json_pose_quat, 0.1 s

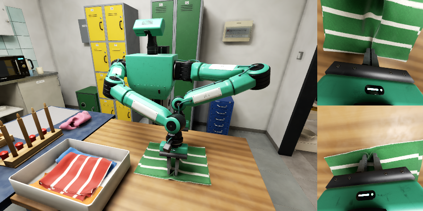R 604 262 21, 22 2 -98, 7 -100 0, 20. L 430 248 41, 21 2 -98, 7 -100 0, 2. Base. Camera 1081 338 516, -89 -25 -38, -27 96 0
{"right": {"position": [0.604, 0.262, 0.021], "rotation": [0.006, -0.993, -0.035, -0.109], "gripper": 0.020}, "left": {"position": [0.430, 0.248, 0.041], "rotation": [0.005, -0.994, -0.037, -0.107], "gripper": 0.002}, "base": [0.000, 0.000, 0.000]}

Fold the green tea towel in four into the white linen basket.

{"right": {"position": [0.606, 0.262, 0.022], "rotation": [0.006, -0.993, -0.035, -0.108], "gripper": 0.058}, "left": {"gripper": 0.000}}
